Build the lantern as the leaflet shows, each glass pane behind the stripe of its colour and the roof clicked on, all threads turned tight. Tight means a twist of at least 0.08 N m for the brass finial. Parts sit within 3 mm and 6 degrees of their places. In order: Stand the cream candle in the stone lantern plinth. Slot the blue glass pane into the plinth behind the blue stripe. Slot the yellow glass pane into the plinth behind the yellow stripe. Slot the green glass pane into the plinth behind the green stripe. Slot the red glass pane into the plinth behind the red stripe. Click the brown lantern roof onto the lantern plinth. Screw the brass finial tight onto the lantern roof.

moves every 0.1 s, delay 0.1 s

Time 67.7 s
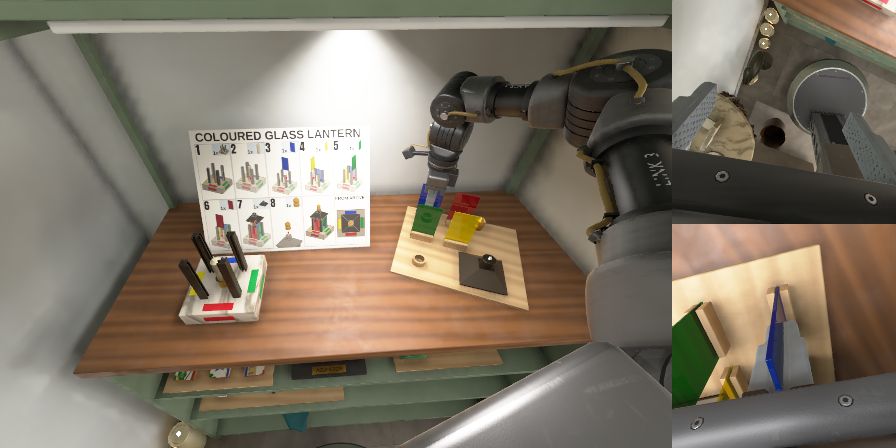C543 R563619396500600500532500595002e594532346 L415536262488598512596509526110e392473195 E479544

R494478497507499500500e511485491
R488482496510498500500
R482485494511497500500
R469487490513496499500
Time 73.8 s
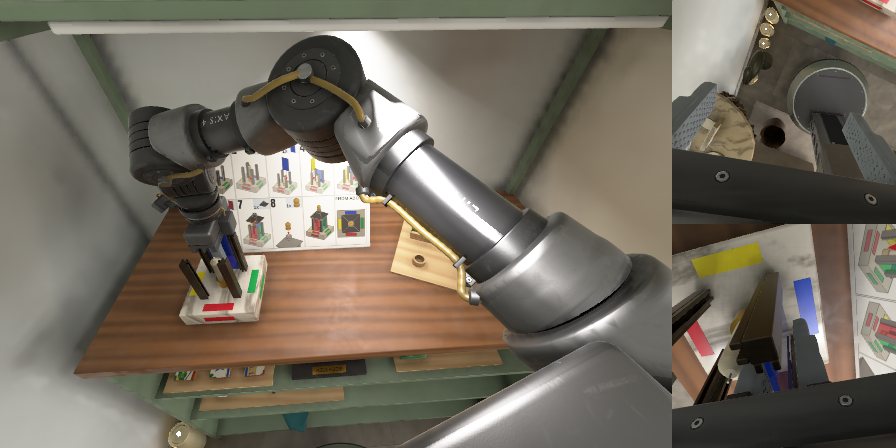C543 R439615343500600500493500600017e497528326 L415536262488598512596509526110e392474195 E479544

R500468500
R500459500
R500458500
R500465499
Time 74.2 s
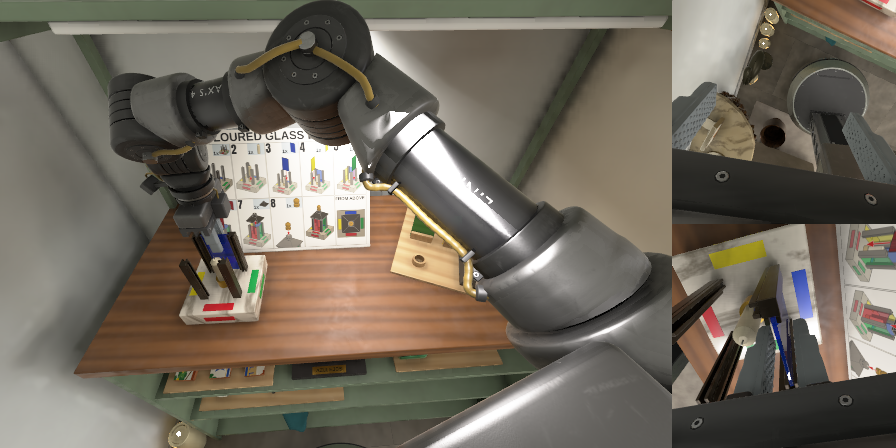C543 R439601343500600500493500600017e498519323 L415536262488598512596509526110e392474196 E479544

R502475500500500499500
R508483501501501499500
R515488503
R521492503501502499500
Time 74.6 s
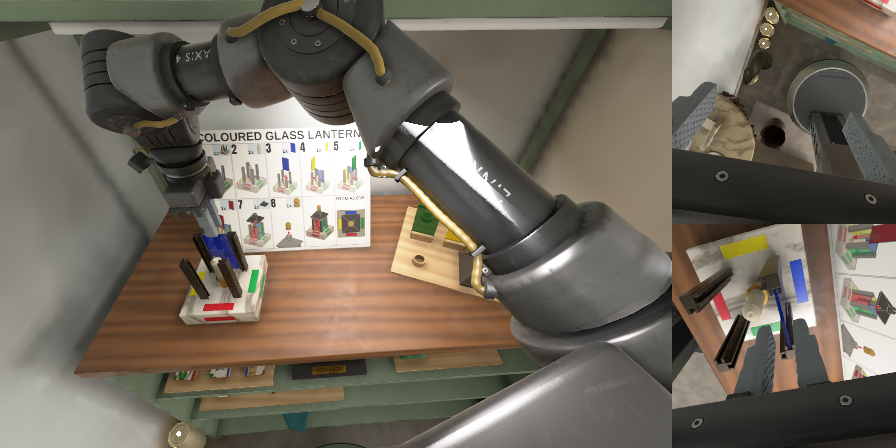C543 R443593344501600501494499600017e501513322 L415537262488598512596509526110e392474196 E479544

R525495504501502499500
R534497505502503499500
R545498506502504498500e541484518
R553498507503504498500e547481516
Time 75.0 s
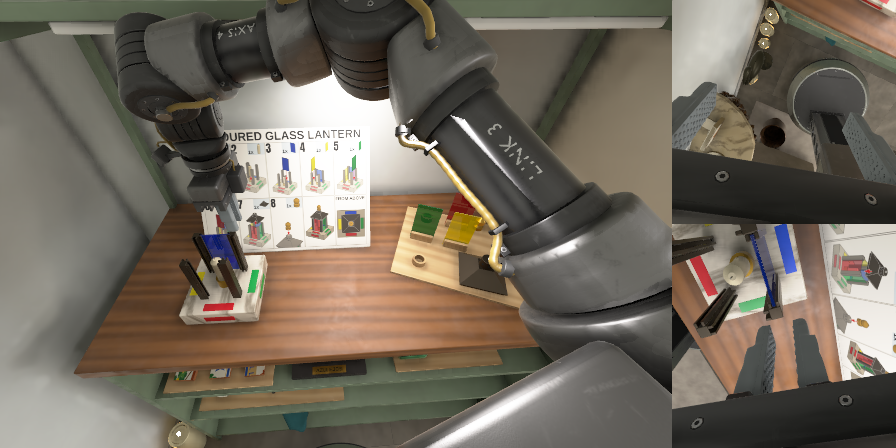C543 R456592346502600504498496600017e514508328 L415537262488598512596509526110e392474195 E479544

R557498507503504498500e549483515
R557497507503505498500e550487515
R557497507503505498500e550489512
R556498508503505499500
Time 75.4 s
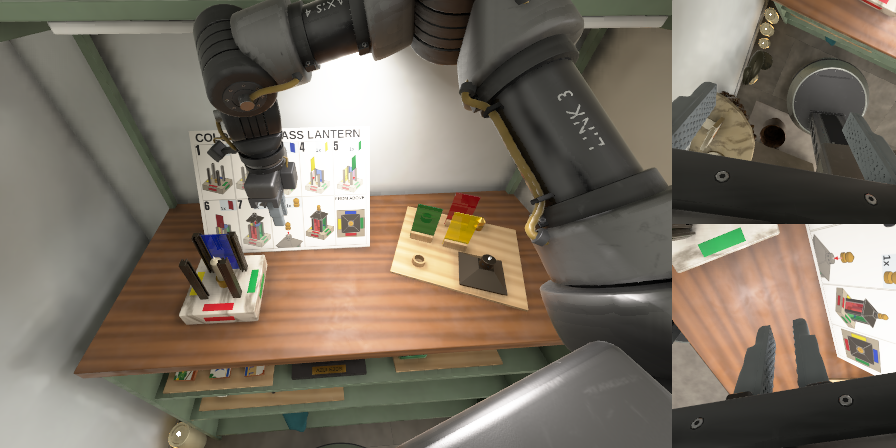C543 R481591350505599509505491599017e534502335 L415536262488598512596509526110e392474195 E479544

R557499508503505499500
R557501508503505500500
R556503508503505500500
R556504509503505501500
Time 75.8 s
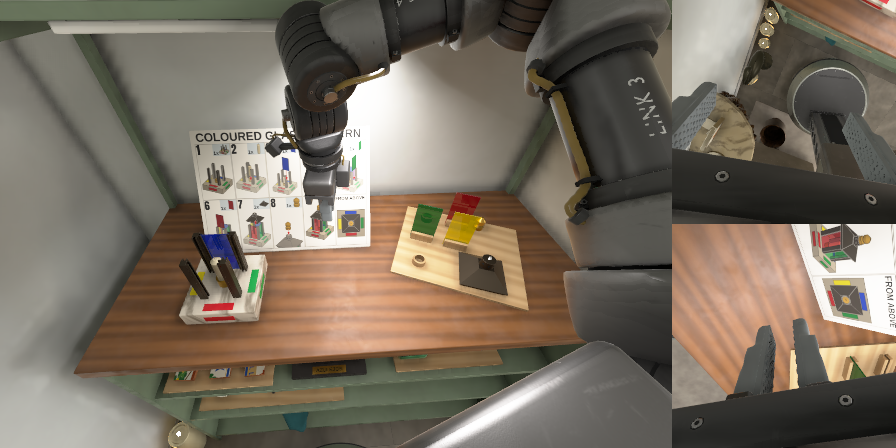C543 R504591353505599513512486598017e555501338 L415536262488598512596509526110e392474195 E479544

R556505510503504501500e554503499
R556507510502504501500e555505497
R555508509502505502500e554508495
R555509509503505502500
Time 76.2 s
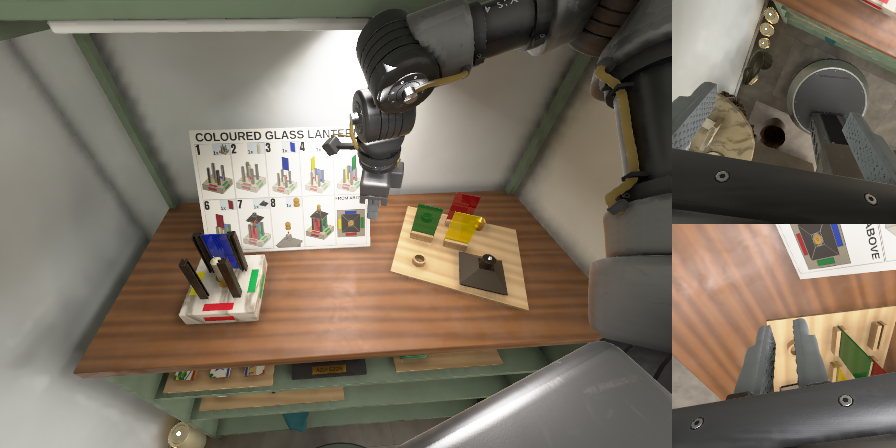C543 R524594357503599516518484597017e578504338 L415536262488598512596509526110e392474195 E479544

R555509510503505502500
R555509511503505502500
R554509511503505502500
R555509511503505502500e552521481
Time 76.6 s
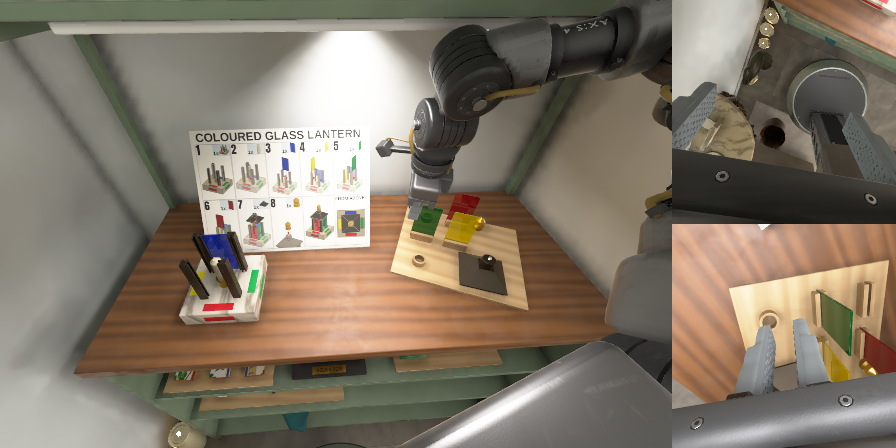C543 R546598362501598520525480595017e602512334 L415536262488598512596509526110e392474195 E479544

R555509511502505502500e550523478
R554509512502505502500e547526477
R551509512501504502500e541527477
R542507511501502501500e532523481
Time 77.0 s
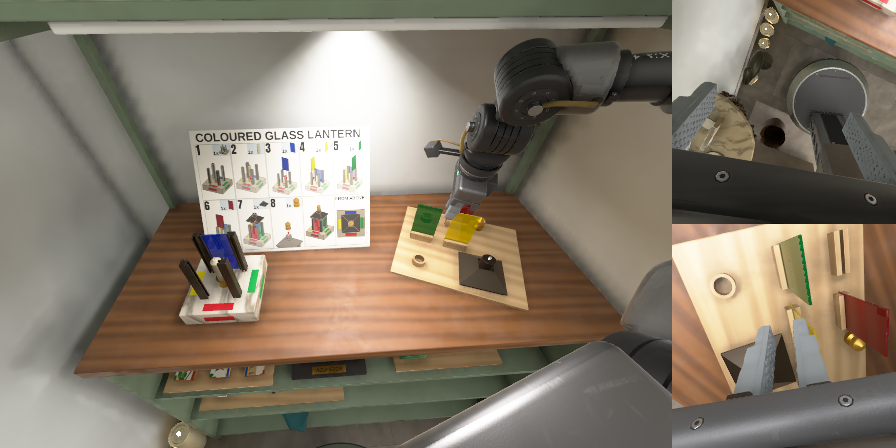C543 R568601367499597522532479593017e621522325 L415536262488598512596509526110e392474195 E479544

R530505509501501501500e522521487
R515502505
R506501502
hold
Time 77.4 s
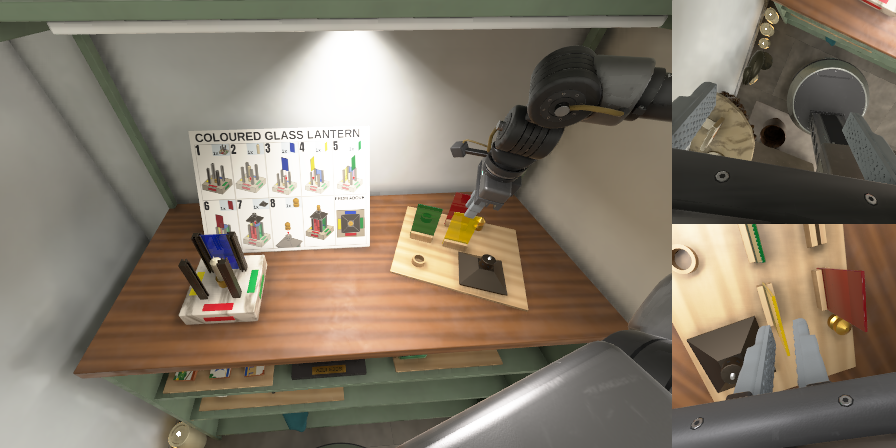C543 R577603370498597523533479592017e627528321 L415536262488598512596509526110e392474195 E479544

hold
hold
R499512500495500499500
R498525499489500499500
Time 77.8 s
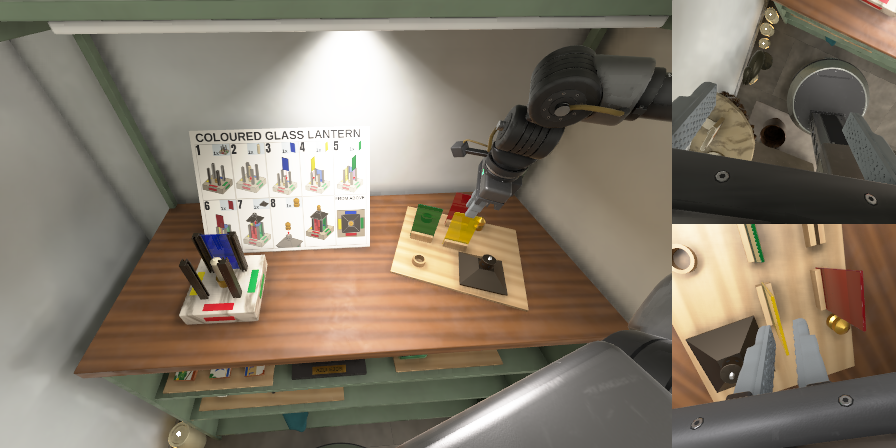C543 R576604370498598521533480592017e626528322 L415536262488598512596509526110e392474196 E479544

R499536500485500499500
R499539500484500499500
R500537500488500500500
R500530500
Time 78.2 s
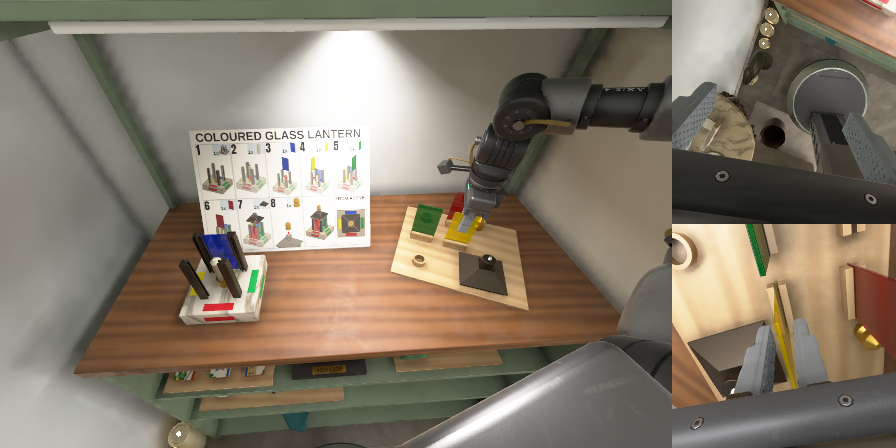C543 R576619370500600501532499595017e619531330 L415536262488598512596509526110e392474195 E479544

R501517499499501500500
hold
hold
R499500500
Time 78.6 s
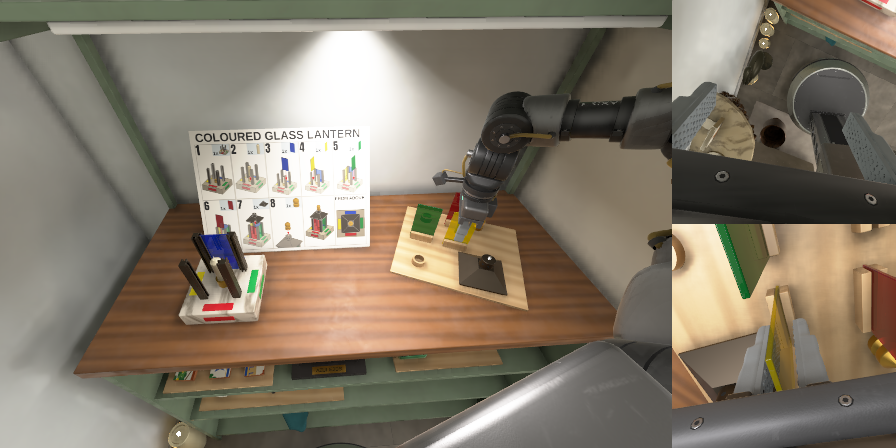C543 R576623370500600500533500594017e618533332 L415536262488598512596509526110e392474196 E479544

hold
R500500500500499500483
hold
R500499500500500500500
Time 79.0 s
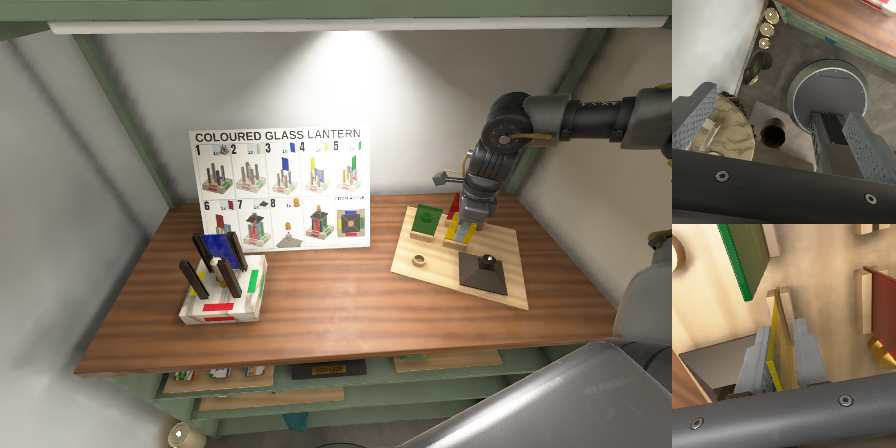C543 R576624370500600500532500595007e618533332 L415536262488598512596509526110e392474195 E479544

hold
hold
hold
R500493500
R500481500e501489496
